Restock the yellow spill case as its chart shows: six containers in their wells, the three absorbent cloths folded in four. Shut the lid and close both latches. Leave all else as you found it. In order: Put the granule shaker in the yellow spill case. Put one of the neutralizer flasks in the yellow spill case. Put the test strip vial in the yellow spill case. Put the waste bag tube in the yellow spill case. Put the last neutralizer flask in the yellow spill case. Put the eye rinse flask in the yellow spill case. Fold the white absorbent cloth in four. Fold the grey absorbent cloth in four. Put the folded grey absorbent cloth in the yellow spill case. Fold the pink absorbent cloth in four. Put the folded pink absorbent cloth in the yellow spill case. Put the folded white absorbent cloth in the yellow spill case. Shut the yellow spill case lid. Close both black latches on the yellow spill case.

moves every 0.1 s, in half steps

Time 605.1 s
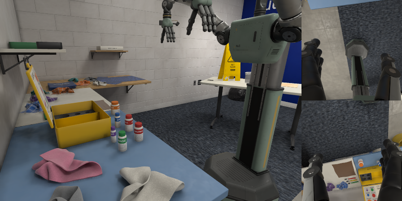C516 R528482581500600501536501407126t500425645i523574647m500574647r477574647e590409623 L551477452499600500464500593126t500576645i523426647m500426647r477426647e627413464

R504498499 L504500499
hold
R503496503
R502494508500502502500
R503492514499504502500
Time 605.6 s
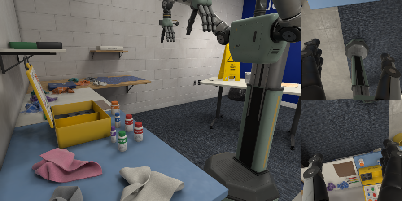C516 R527481582500600501535501406126t500425645i523574647m500574647r477574647e590409624 L551477452499600500464500593126t500576645i523426647m500426647r477426647e627414465

R505490521499506502500
R504486528499506502500
R503484532497508503500e516494515
R505484538497510503500e519494520
R506484542497510505500e520496524
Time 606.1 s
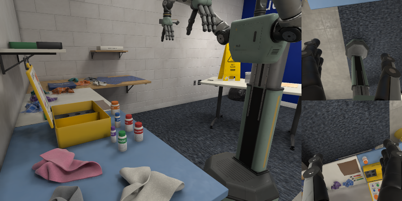C516 R528478591497600498528499404126t500425645i523574647m500574647r477574647e594408630 L551477452499600500464500593126t500576645i523426647m500426647r477426647e627414465

R509484545495510505500e521498530
R510484551495512503500e524502533
R511484555493514504500e527504535
R515488556493514504500e529506538
R518490558493514504500e530508542
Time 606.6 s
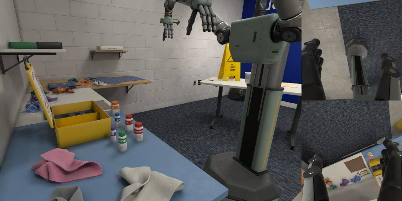C516 R530475606493599492516493402126t500425645i523574647m500574647r477574647e603409641 L551477452499600500464500593126t500576645i523426647m500426647r477426647e626414465

R520492557490514502500e531510544 L506498499
R521498557488514501500e533516546
R523504554488514501500e534522548
R524508552486514501500e534528548
R525514547484514500500e534534550
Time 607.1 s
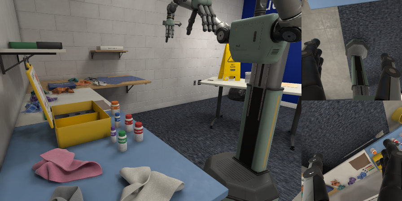C516 R535476620489597480503481402126t500425645i523574647m500574647r477574647e613415656 L551477452499600500464500593126t500576645i523426647m500426647r477426647e627414465

R528520541484514500500e530538548
R527528535483512498500e528544549
R527534527481512496500e523550546
R524542517480512494500e519558545
R522546505478510495500e512562540
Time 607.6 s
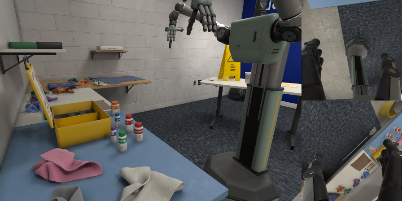C516 R541486628489593464491463408126t500425645i523574647m500574647r477574647e622428670 L551477452499600500464500593126t500576645i523426647m500426647r477426647e626414465

R521550491478508493500e506566536
R520552479477506491500
R517552465479504490500
R515552451479500490500
R515548439479498490500e475576514
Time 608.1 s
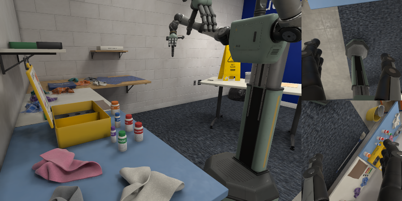C516 R545500618495584445484445418126t500425645i523574647m500574647r477574647e622447678 L551477452499600500464500593126t500576645i523426647m500426647r477426647e626414465

R516542428481496490500e464576506
R516536418483492490500e459568501
R518532410484488492500e453564492
R518522403486486493500e445560486
R523514398488484494500
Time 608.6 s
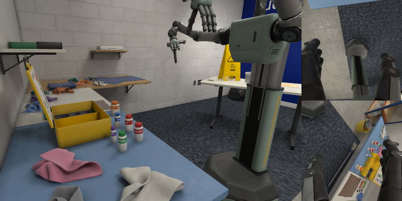C516 R549509594508575434487435425126t500425645i523574647m500574647r477574647e611465678 L551477452499600500464500593126t500576645i523426647m500426647r477426647e626414464

R527510397490482494500
R532504398495480495500e435536466
R534498400497480497500e436520462
R539494403500478500500e437504459
R543496412504478501500e438496455
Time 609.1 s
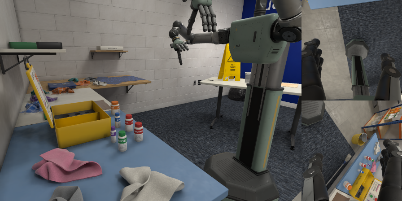C516 R558510567523572435499433425126t500425645i523574647m500574647r477574647e595472669 L551477452499600500464500593126t500576645i523426647m500426647r477426647e626414464

R546492417507480503500e441490450
R546492426509480502500e441480450
R548494433511480504500e445470449
R546496444512482507500e455466449
R544498453514484509500e460458452
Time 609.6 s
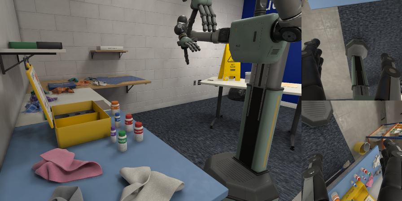C516 R570509550530580448516442420126t500425645i523574647m500574647r477574647e580466656 L551477452499600500464500593126t500576645i523426647m500426647r477426647e626414464

R542500461516484508500e464450453
R538500471517486510500e472446451
R534504480517488512500e479446454
R530504487519490512500e484442457
R525506492519492512500e488442456
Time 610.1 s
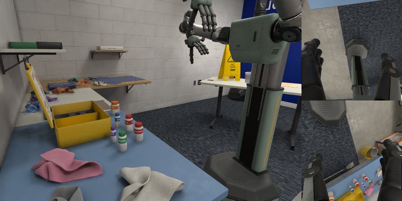C516 R578511544527590466530458414126t500425645i523574647m500574647r477574647e574451643 L551477452499600500464500593126t500576645i523426647m500426647r477426647e626414465

R520506497520494514500e493444461
R517506502518496514500e499444461
R512504507518498514500e504446466
R509504510518498514500e507446468
R505504513517498512500e509450469
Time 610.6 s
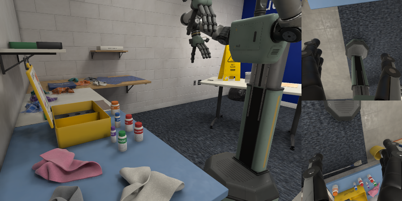C516 R581513546516597482537477410126t500425645i523574647m500574647r477574647e574436634 L551477452499600500464500593126t500576645i523426647m500426647r477426647e626414465

R502502516515500513500e512454473
R500502516513502511500e513458476
R500500516513502511500e513462476
R497500515512502509500e511466479
R497500515511502510500e512470481
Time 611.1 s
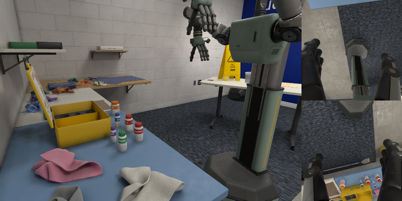C516 R579513551506600494537492407126t500425645i523574647m500574647r477574647e578425629 L551477452499600500464500593126t500576645i523426647m500426647r477426647e626414465

R499498513508502508500e511474485
R498498511508502506500e509480488
R498498509505500505500e507484488
R499496506503500505500e506488490
R501498506503500503500e503492493
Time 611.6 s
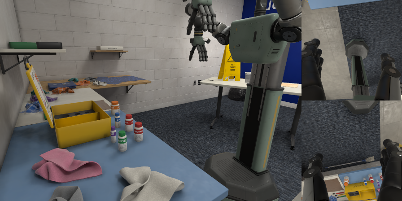C516 R578513554500600499537499407126t500425645i523574647m500574647r477574647e581419626 L551477452499600500464500593126t500576645i523426647m500426647r477426647e626414465

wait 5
R506496499
hold
hold
hold
hold
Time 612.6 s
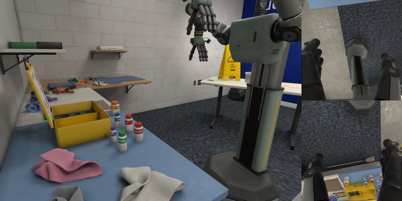C516 R579513554500600500537500407126t500425645i523574647m500574647r477574647e581419626 L551477452499600500464500593126t500576645i523426647m500426647r477426647e626414464

L506502501500498500500
L508504500500496500500
L510506498500492500500
L512508497501488498500
L514510499501484496500
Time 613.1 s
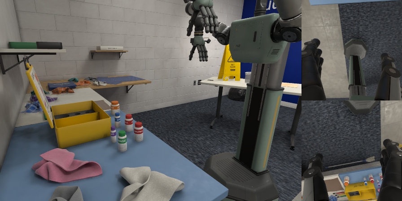C516 R579513554500600500537500407126t500425645i523574647m500574647r477574647e581419626 L552479451501600501457500590126t500576645i523426647m500426647r477426647e627414463

L516514500501480496500
L518516500499476496500e506498490
L522518499499472496500e506498490
L524518498501470494500e504504491
L525520500501468494500e501506487
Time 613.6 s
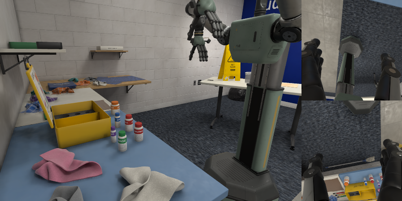C516 R579513554500600500537500407126t500425645i523574647m500574647r477574647e581419626 L557483451505600502436502577126t500576645i523426647m500426647r477426647e629413459

L527524500499464494500e504504483
L529524501499462494500e506504480
L531524503498460492500e506504480
L533524502496458493500e506504480
L534526504496456493500e507506478
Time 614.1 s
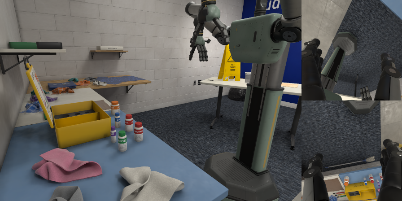C516 R579513554500600500537500407126t500425645i523574647m500574647r477574647e581419626 L564491452511599503412508547126t500576645i523426647m500426647r477426647e632414453

L534524506494454493500e507506478
L536524506494452493500e509506477
L537524508494452493500e511506477
L539524509492450494500e513508474
L539522509491450496500e514508474
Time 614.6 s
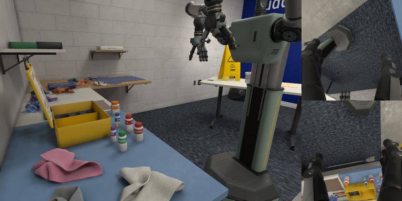C516 R579513554500600500537500407126t500425645i523574647m500574647r477574647e581419626 L574498454516599503401516503126t500576645i523426647m500426647r477426647e637415445

L540522511491448496500e514508474
L540518511491448496500e514508474
L540518511491448496500e514508474
L540518513491450498500e517508476
L540518513489450498500e519510475
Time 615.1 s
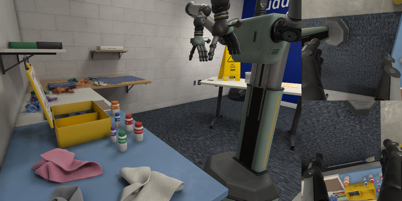C516 R579513554500600500537500407126t500425645i523574647m500574647r477574647e581419626 L584503457518598503412517455126t500576645i523426647m500426647r477426647e642416437

L541516515490448500500e518510473
L538514514490448500500e518510473
L538512514490448502500e519510475
L538512514490450502500e519512477
L536510514491452504500e519512477
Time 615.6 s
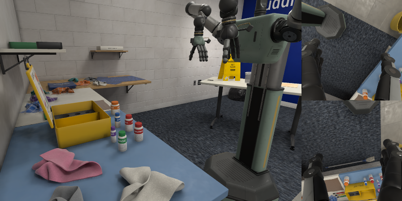C516 R579513554500600500537500407126t500425645i523574647m500574647r477574647e581419626 L594507461515599501443510418126t500576645i523426647m500426647r477426647e649419430

L536510514493452504500e519512477
L534510513493454504500
L531508511493454506500
L531508511495456505500
L529506512495460505500
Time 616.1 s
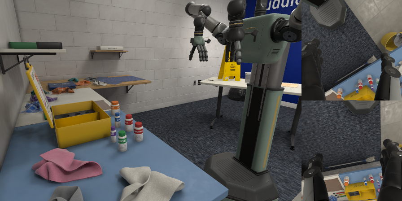C516 R579513554500600500537500407126t500425645i523574647m500574647r477574647e581419626 L602510464510599501482503402126t500576645i523426647m500426647r477426647e655422423

L529506510495462505500
L525506509496464507500
L525506509497466507500
L523504509499468504500
L520504508499472504500
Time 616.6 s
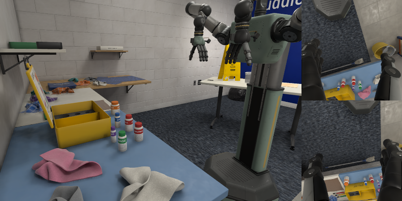C516 R579513554500600500537500407126t500425645i523574647m500574647r477574647e581419626 L608512466505600500514500401126t500576645i523426647m500426647r477426647e659425419

L518502506499474504500
L516502507499478504500
L514502507499480504500
L512502506499484504500
L509500504501488504500
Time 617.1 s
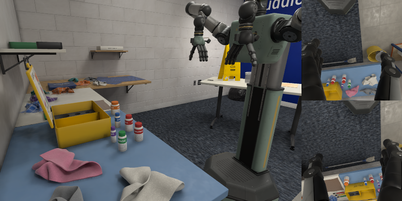C516 R579513554500600500537500407126t500425645i523574647m500574647r477574647e581419626 L611513467501600500533500405126t500576645i523426647m500426647r477426647e662427417

L509500502500490502500
hold
L502500501500498500500
hold
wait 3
L504498501
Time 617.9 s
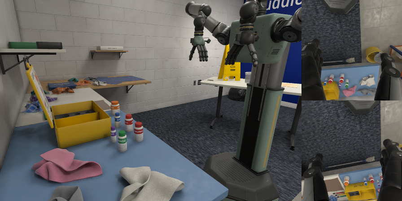C516 R579513554500600500537500407126t500425645i523574647m500574647r477574647e581419626 L612513467500600500536500407126t500576645i523426647m500426647r477426647e663427416

L505496503
hold
hold
hold
B501500500
B504499501
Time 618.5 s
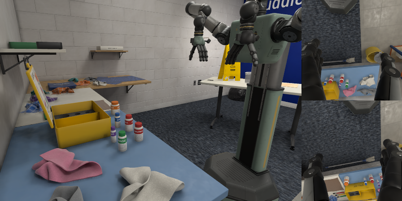C516 R579513554500600500537500407126t500425645i523574647m500574647r477574647e581419626 L612513468500600500536500407126t500576645i523426647m500426647r477426647e663427416

B510498501
B516496502
B521495503
B526494504
L500500502 B531493504
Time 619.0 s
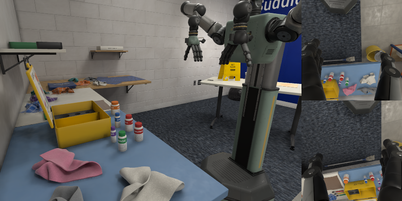C516 R567513551500600500538500407126t500425645i523574647m500574647r477574647e571419623 L602513465501600500537500407126t500576645i523426647m500426647r477426647e655427415

B536491505
B541490506
B544490506
B547489507
B551488507
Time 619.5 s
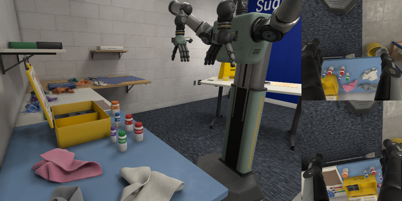C516 R543513544500600500540500408126t500425645i523574647m500574647r477574647e546419617 L580513460500600500539500408126t500576645i523426647m500426647r477426647e635427411

B554488508
B555488508
B557487508
B559486508
B561486508
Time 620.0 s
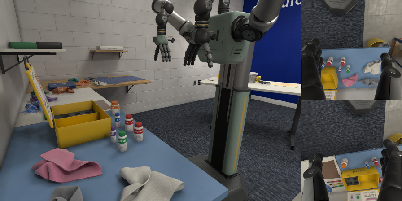C516 R512513535500600500543500410126t500425645i523574647m500574647r477574647e513419608 L551513452500600500542500409126t500576645i523426647m500426647r477426647e608427405

B561486509
B559486509
B560486508
B558487508
B556487508
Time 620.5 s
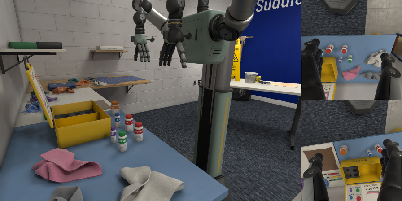C516 R480513525500600500546500411126t500425645i523574647m500574647r477574647e479419598 L521513443500600500545500411126t500576645i523426647m500426647r477426647e580427397

B554487508
B552488507
B549489507
B545490506
B541490506
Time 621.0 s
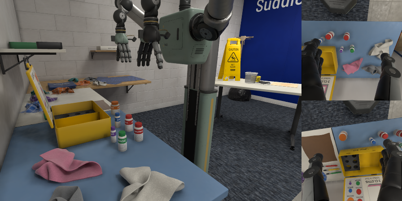C516 R453513515500600500548500412126t500425645i523574647m500574647r477574647e449419588 L497513434501600500547500412126t500576645i523426647m500426647r477426647e556427390

B536491505
B533492505
B527494504
B521495503
B517496502
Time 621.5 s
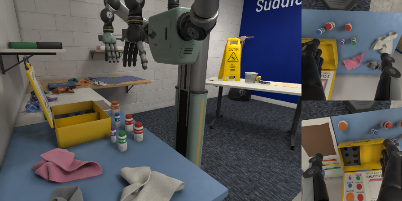C516 R438513510500600500549500413126t500425645i523574647m500574647r477574647e432419582 L483513429501600500549500413126t500576645i523426647m500426647r477426647e542427386

B511498501
B505499501
hold
hold
L502498501
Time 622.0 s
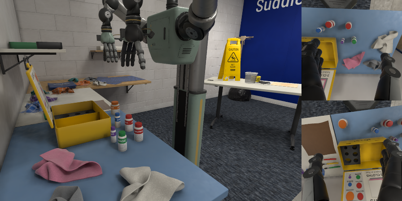C516 R437513509500600500549500413126t500425645i523574647m500574647r477574647e429419581 L482513429500600500549500413126t500576645i523426647m500426647r477426647e540427385

hold
hold
hold
hold
hold
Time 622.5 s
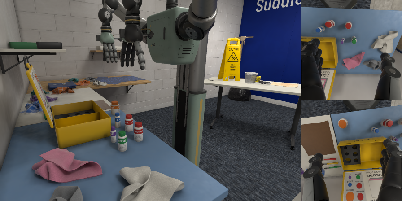C516 R436513509500600500549500413126t500425645i523574647m500574647r477574647e429419581 L482513428501600500549500413126t500576645i523426647m500426647r477426647e540427385

R503506503t500502500i500498500m500498500r500498500
R499516506t500505500i500495500m500495500r500495500
R498528509499500502500t500508500i500492500m500492500r500492500
R498536511t500510500i500490500m500490500r500490500
R499544513499500502500t500510500i500490500m500490500r500490500
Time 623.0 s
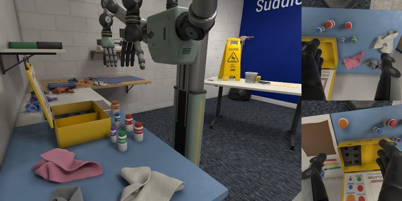C516 R436520510499600499550500413111t500434646i523563647m500563647r477563647e427422581 L482513428500600500549500413126t500576645i523426647m500426647r477426647e540427385

R497550513499500502500t500508499i500490499m500490499r500490499
R497552515499498502500t500506499i500490499m500490499r500490499
R497552515497498503500t500506500i500489500m500489500r500489500e487524497
R499552513497500505500t500507500i500489500m500489500r500489500
R499550515t500508500i500494500m500494500r500494500
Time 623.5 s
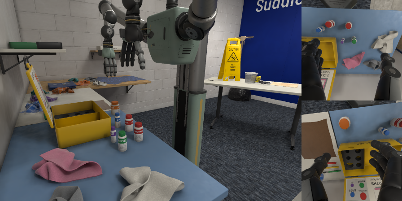C516 R435534514496600498550500413085t500444645i523547647m500547647r477547647e422429580 L482513428500600500549500413126t500576645i523426647m500426647r477426647e540427385

R497550515499500502500t500509500i500495500m500495500r500495500
R495552514497498503500t500509499e480546501
R497552513497498505500t500501500i500497500m500497500r500497500e476556504
R499550515t500511500i500491500m500491500r500491500e478552503
R502552516499500502500t500501500i500499500m500499500r500499500e481554505
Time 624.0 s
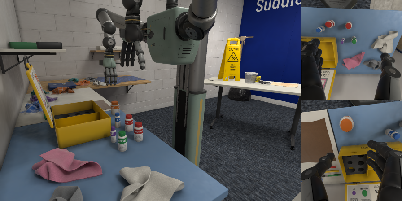C516 R434549518494600496551500414068t500454645i523540647m500540647r477540647e416441581 L482513428500600500549500413126t500576645i523426647m500426647r477426647e540427385

R504552518497500505500t500503500e483558508
R508550519e487552507
R513548520i500502500m500502500r500502500e490544502
R517546519e491548504
R521544520e492554510
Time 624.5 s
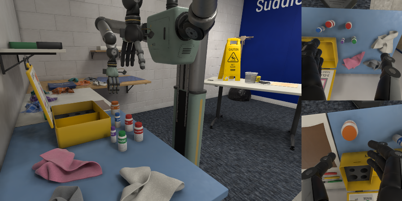C516 R436563522492600496551500414070t500455645i523542647m500542647r477542647e413454583 L482513428500600500549500413126t500576645i523426647m500426647r477426647e540427385

R521540518e494548510
R518534516e497534503
R515526513e498522499
R511518510e499510502
R505508505e500506498
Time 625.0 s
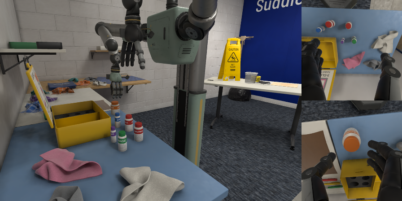C516 R440570526492600495551500414070t500455645i523543647m500543647r477543647e412463584 L482513428500600500549500413126t500576645i523426647m500426647r477426647e540427385

hold
hold
hold
R502498501
hold
R502502501t500503500i500496500m500496500r500496500
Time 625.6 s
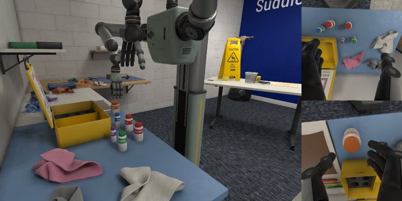C516 R440570526492600495551500414070t500455645i523543647m500543647r477543647e412463584 L482513428500600500549500413126t500576645i523426647m500426647r477426647e540427385

R502508501t500505500i500495500m500495500r500495500e499518504
R504516501i500495500m500495500r500495500e499530506
R504524501t500505500e499534502
R503530503i500498500m500498500r500498500
R503530503t500510498i500495499m500495499r500495499
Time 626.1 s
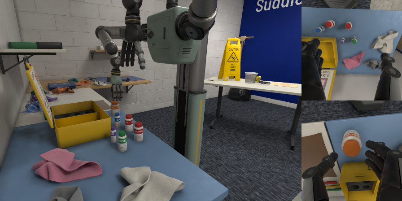C516 R440576526492600495551500414060t500460645i523537647m500537647r477537647e412470585 L482513428500600500549500413126t500576645i523426647m500426647r477426647e539427385

R505526503t500501500i500499500m500499500r500499500
R504518501i500501500m500501500r500501500
R504510501
R502504501
hold
